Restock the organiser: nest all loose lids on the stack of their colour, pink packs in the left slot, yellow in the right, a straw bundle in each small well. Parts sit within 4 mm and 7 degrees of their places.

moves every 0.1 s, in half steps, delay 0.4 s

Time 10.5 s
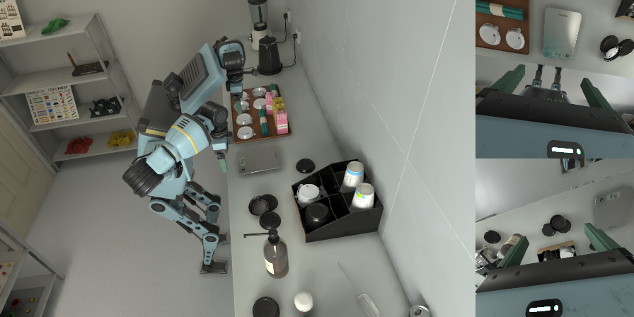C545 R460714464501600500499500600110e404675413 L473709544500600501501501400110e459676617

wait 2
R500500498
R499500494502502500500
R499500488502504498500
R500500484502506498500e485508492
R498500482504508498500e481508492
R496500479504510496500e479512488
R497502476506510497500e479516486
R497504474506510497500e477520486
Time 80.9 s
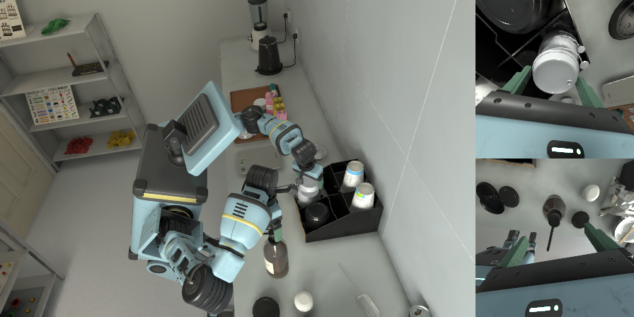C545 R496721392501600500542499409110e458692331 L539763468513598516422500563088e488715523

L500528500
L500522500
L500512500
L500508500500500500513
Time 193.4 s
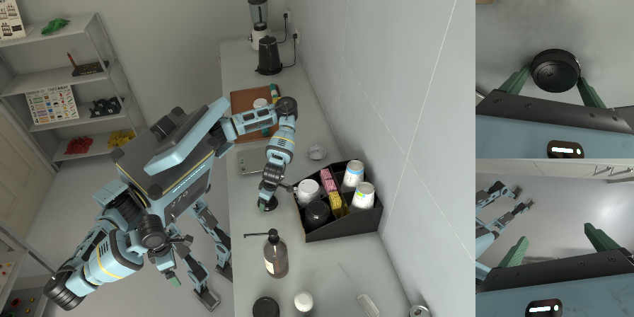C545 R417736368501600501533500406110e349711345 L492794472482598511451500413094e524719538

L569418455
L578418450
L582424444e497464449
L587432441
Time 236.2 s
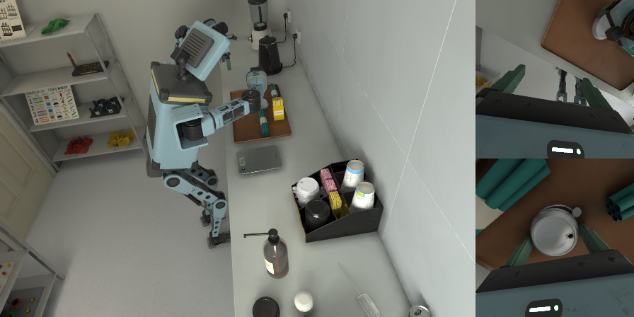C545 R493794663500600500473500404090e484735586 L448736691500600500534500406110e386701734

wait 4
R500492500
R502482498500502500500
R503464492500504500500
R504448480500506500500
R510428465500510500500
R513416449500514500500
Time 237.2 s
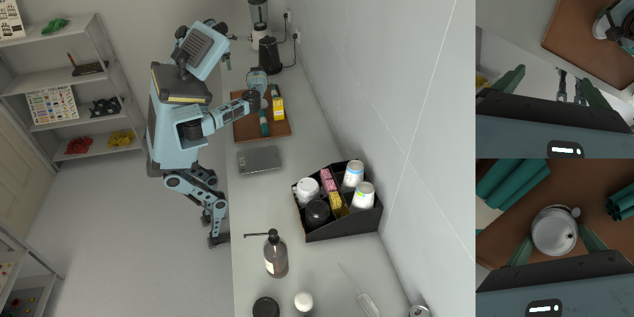C545 R493793663500600500473500404088e484734586 L448736691500600500534500406110e386701734

R515410435500518500500
R516410425500522500500
R519414418498524502500e526450422
R521426412498526502500
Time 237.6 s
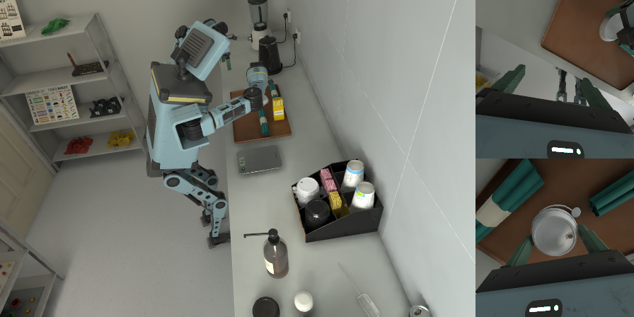C545 R494782658500600500468500405088e487728581 L448736691500600500534500406110e386701734

R524444404500528500500
R525464394500530500500
R526480386498532502500
R529494382498534502500
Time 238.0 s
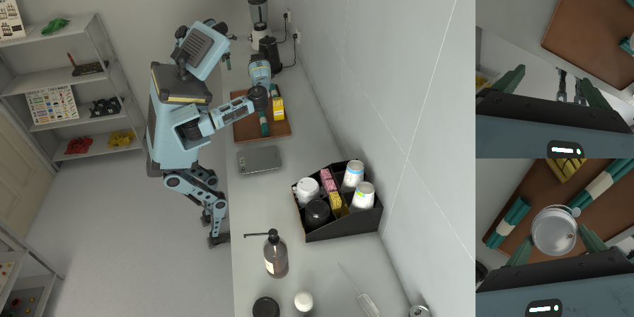C545 R498763643500600501454501411088e494718566 L448736691500600500534500406110e386700734

R533502381500536502500
R537504383500536502500
R542502386498536500500
R548502388498534500500
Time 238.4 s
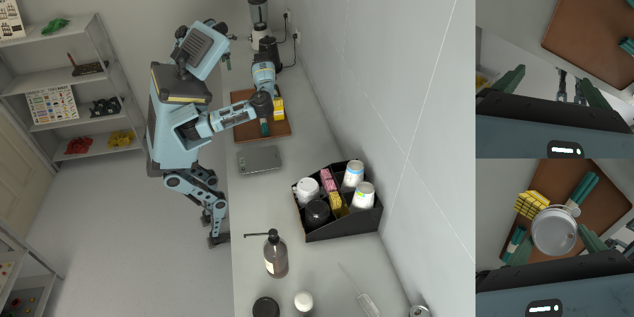C545 R503753620501600501435501424088e498714544 L448736691500600500534500406110e386700734

R548502388500534500500
R546504388500534500500
R542502386498534500500e465504416
R537502383498532502500e460504419
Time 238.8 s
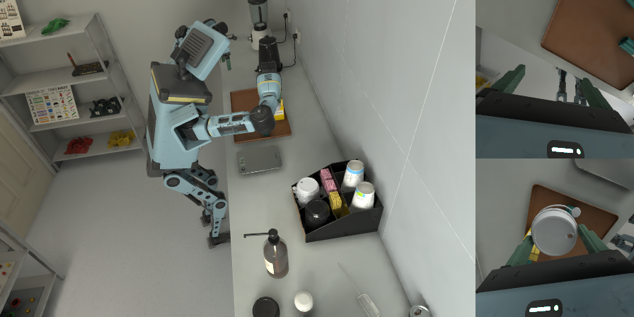C545 R511754594500600501417501444088e497716520 L448736690500600500534500406110e386700734

R529502380500532500500e456506423
R521504380500534500500
R513502379500534500500
R509504378498534500500
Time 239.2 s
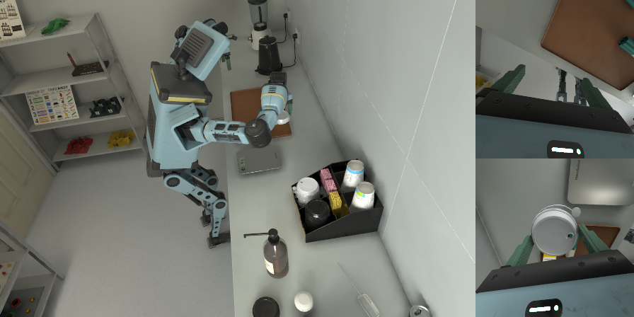C545 R520754570500600501405501468088e490718501 L448736691500600500534500406110e386700734

R507500378498534500500
R507502380500534500500
R513502381500534500500
R519502379498536500500
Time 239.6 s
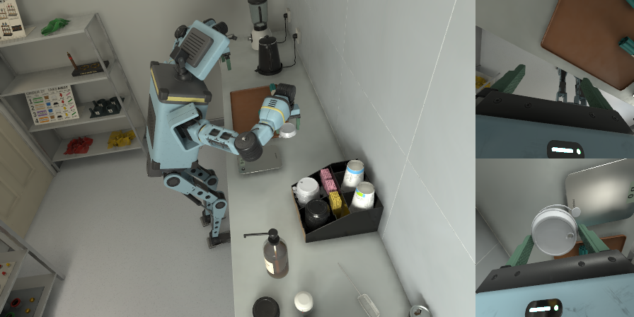C545 R525755543500600501400500492088e479720484 L448736691500600500534500406110e386700734

R525502382498536500500
R527502382500534500500
R529502380500534500500
R529502382498534500500
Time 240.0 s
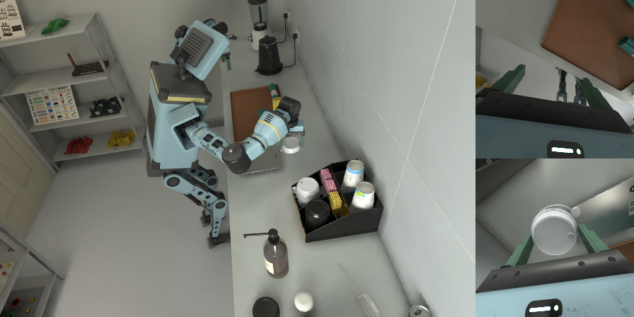C545 R527755516500600501402500519088e467723472 L448736691500600500534500406110e386700734

R525502394498532500500
R521502412498526500500
R517502437498518500500
R512500461498512500500
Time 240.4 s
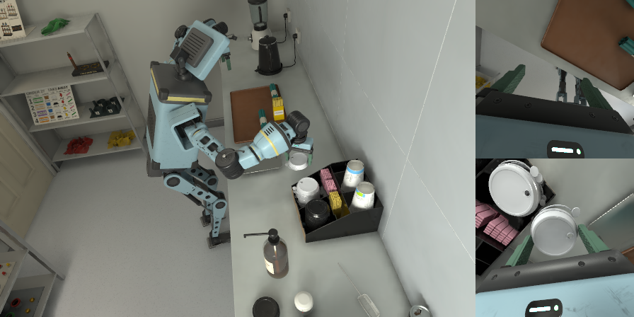C545 R532756490500600501410499544088e462724468 L448736691500600500534500406110e386700734

R508500483
R502500496
hold
hold
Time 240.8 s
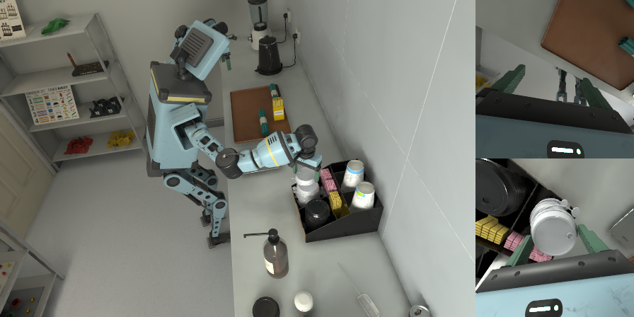C545 R536756470500600501421499561088e463724469 L448736691500600500534500406110e386700734

R502504500
R502512500500500498500
R504520502
R504526502
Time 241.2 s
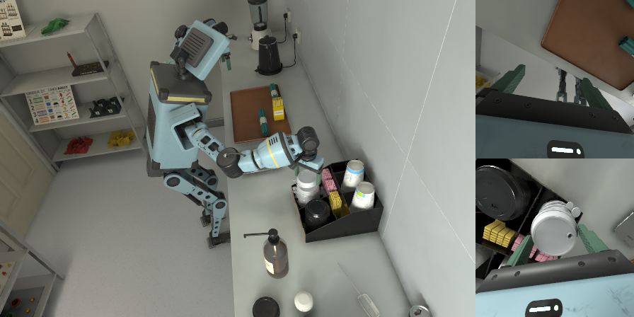C545 R537756468500600500422500563088e463724469 L448736691500600500534500406110e386700734

R504528502
R502528500
R502524500
R500520500
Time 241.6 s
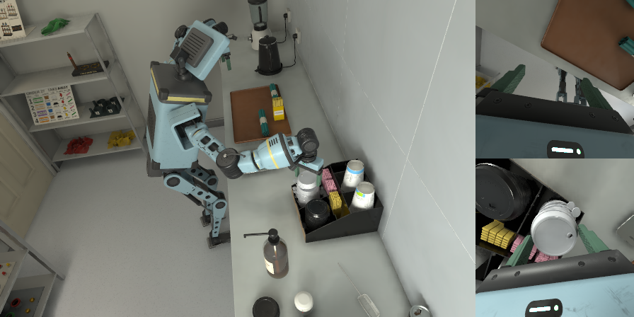C545 R537759468501600500422500563088e463724469 L448736691500600500534500406110e386700734

R500514502
R500512500
R502510500
R502508500500500500513
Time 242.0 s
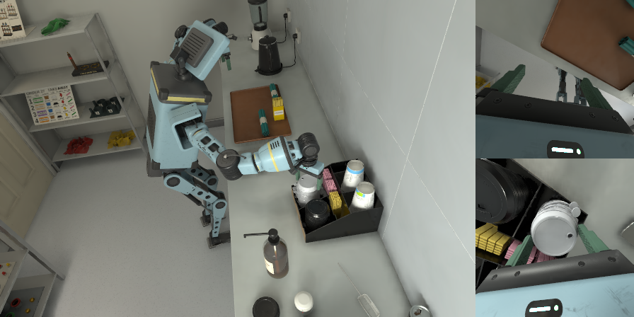C545 R538765468501600500422500563088e462726468 L448736691500600500534500406110e386700734

R500504500
hold
hold
hold
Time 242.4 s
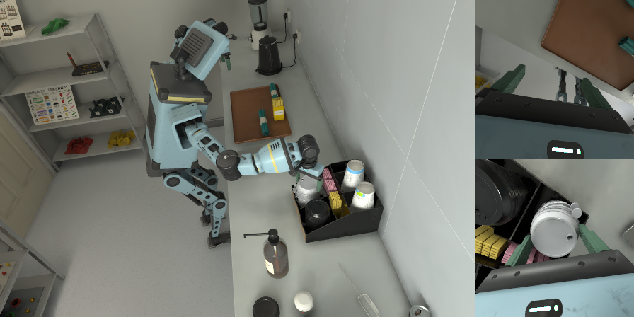C545 R538767468501600500422500563089e462726468 L447736691500600500534500406110e386700734

hold
R500492500 L511502491498508500500
R500482502 L524504482496516500500
R497472512500496500500 L546508467494528499500
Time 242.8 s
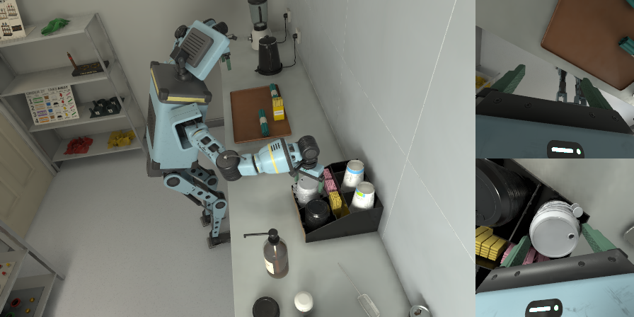C545 R538768468501600500422500563102e462726468 L448736691500600500534500406110e386700734

R489464525500490502500 L563510452492540497500
R479460546500478502500 L579514438488552495500
R469462567500466500500 L586516431487558493497e584500469
R457466588500456500500 L586516427487560493500e584500463
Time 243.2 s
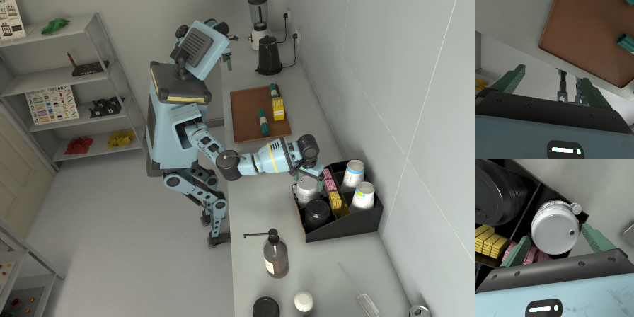C545 R538766469501600500422500563102e462726468 L450736689500600498529499404110e389700734

R451470599500450502503 L582514426487560491497e583506458
R454470608502446502500 L579516422485562486500e577512458
R462472611502444500500 L575518421485560486497
R468470609502444500500 L571514423488560485500
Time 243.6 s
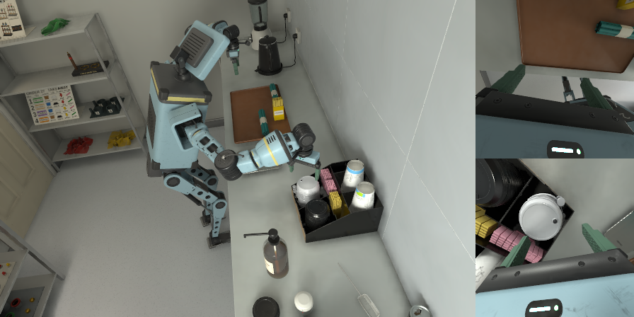C545 R534758478501600500413500550102e460725467 L466739676500600490492490401107e405699728

R474470610502444502504e537486526 L571514423488560483497
R472470612500444502500e543482533 L572516423486558480500
R466472609500446500500 L576516426486558480497
R455476606502450502500 L580516428488558479500
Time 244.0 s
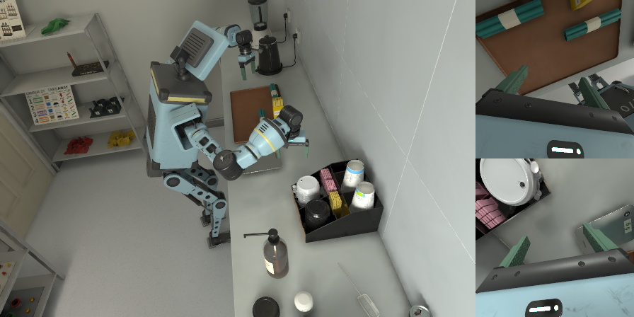C545 R524751501501600500401501513105e461724467 L483743659501598479448483416101e423701718

R445474603502452502500 L580514426488556477497
R439474600502452500500e534468538 L571514433488550477500e548524431
R436474596502454500500e526452537 L560510444490542481497e537516434
R437476584500460500500e522454537 L544506462494530485500
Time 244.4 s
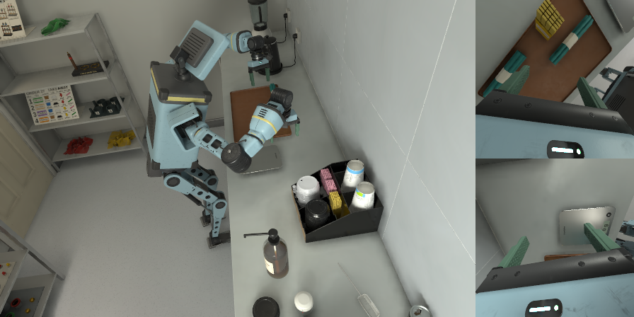C545 R518745525501600499404500471109e469721474 L499746642501595469415484449095e438708706

R442482572500466502500e519456534 L529504477497518490497
R459490550502476502500 L515504492499508494500
R473490531502484500500 L504498496
R487496513
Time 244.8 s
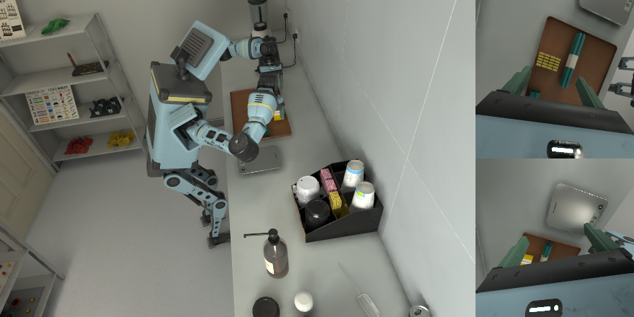C545 R505739547500600500421500439109e477715482 L514749627501591460401495486089e449713690

hold
hold
hold
L500504500500500500497
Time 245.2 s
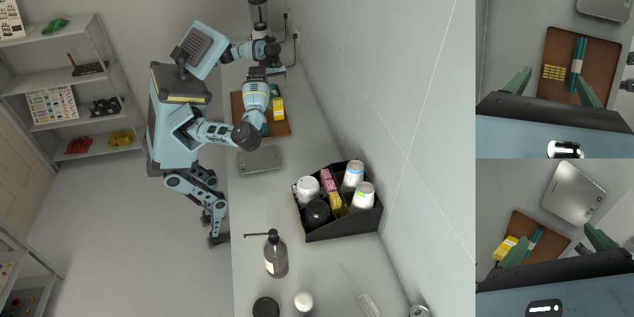C545 R496736559500600500435500424109e480708488 L518750624502591458400500495086e451714686

L500512500500498500496
L498524500
L496534502500496500497
L496538500
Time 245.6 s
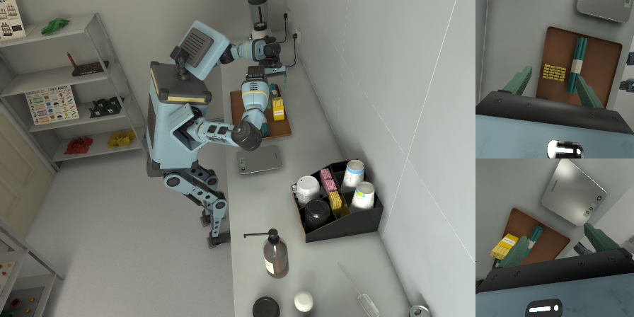C545 R495736559500600500435500424109e480708488 L518750624502591458400500495086e451714686

L496536500500498500497
L498530500
L500520500500498500497
L500512500
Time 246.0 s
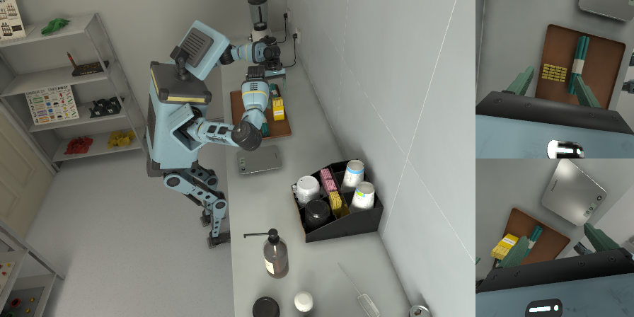C545 R495736559500600500435500424109e480708488 L517754624503591458400500493079e450717687

L500508500500500500497
L500504500
L500502500500500500497
hold
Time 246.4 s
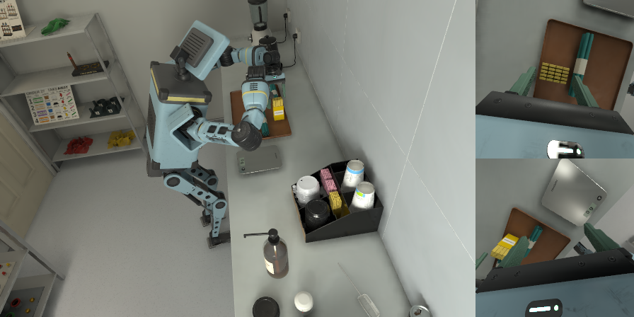C545 R495736559500600500435500424109e480708488 L517761624504591458400500492073e450721689

L500500500500500500497
hold
L500500500500500500497
hold
